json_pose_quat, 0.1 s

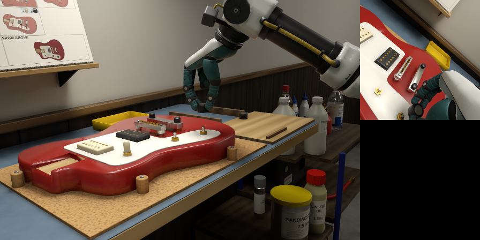R 543 -248 120, 0 0 -100, 91 -41 0, 16, tips 15 31 124, 25 61 126, 6 63 125, -10 43 56, -22 42 51. Base. Camera 377 440 258, 29 -93 -24, -96 -29 -4
{"arm": {"position": [0.543, -0.248, 0.120], "rotation": [0.000, 0.841, 0.541, -0.001], "gripper": 0.016, "thumb": [0.015, 0.031, 0.124], "index": [0.025, 0.061, 0.126], "middle": [0.006, 0.063, 0.125], "ring": [-0.010, 0.043, 0.056], "little": [-0.022, 0.042, 0.051]}, "base": [0.000, 0.000, 0.000]}

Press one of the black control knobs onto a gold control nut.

{"arm": {"position": [0.544, -0.243, 0.112], "rotation": [0.000, 0.841, 0.541, 0.000], "gripper": 0.001, "thumb": [0.019, 0.055, 0.115], "index": [0.021, 0.048, 0.122], "middle": [0.006, 0.052, 0.120], "ring": [-0.011, 0.042, 0.056], "little": [-0.021, 0.041, 0.051]}}
